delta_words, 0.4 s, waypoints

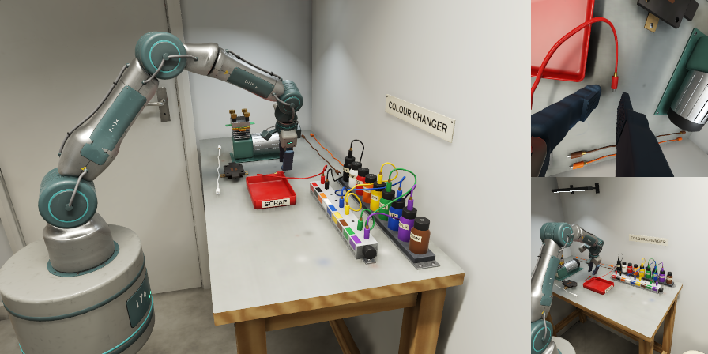R 46 450 1205, -4 92 39, -13 -39 91, 30. Base. Camera 506, -2 39 92, 100 4 0

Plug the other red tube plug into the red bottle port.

R left 2 down 8 away 5 tipnear 1 ccw 10 tipleft 1 B500500500
